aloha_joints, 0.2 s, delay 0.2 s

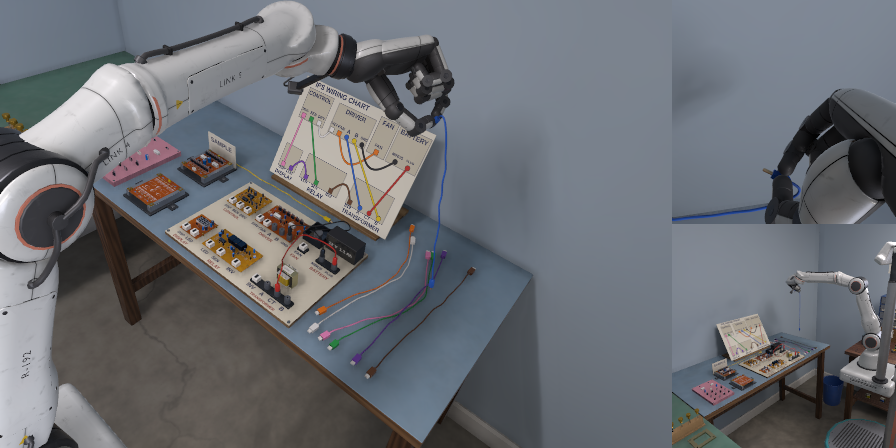R joints -8 14 77 -86 58 16, 781 -110 1329, 22 -76 -61, 93 -3 37, 0, tips 25 54 155, 27 77 157, 9 64 89, -15 61 79, -32 60 72. Torso joints 502. Base. Camera 89 -397 1719, 62 42 -66, 63 -77 11
[-0.136, 0.252, 1.336, -1.495, 1.008, 0.277, 0.00, 0.025, 0.054, 0.155, 0.027, 0.077, 0.157, 0.009, 0.064, 0.089, -0.015, 0.061, 0.079, -0.032, 0.060, 0.072, 0.502, 0.000, 0.000, 0.000]

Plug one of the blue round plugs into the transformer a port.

[-0.077, 0.260, 1.568, -1.709, 0.785, 0.561, 0.00, 0.029, 0.081, 0.138, 0.031, 0.053, 0.141, 0.009, 0.064, 0.089, -0.015, 0.062, 0.079, -0.031, 0.059, 0.072, 0.502, 0.000, 0.000, 0.000]
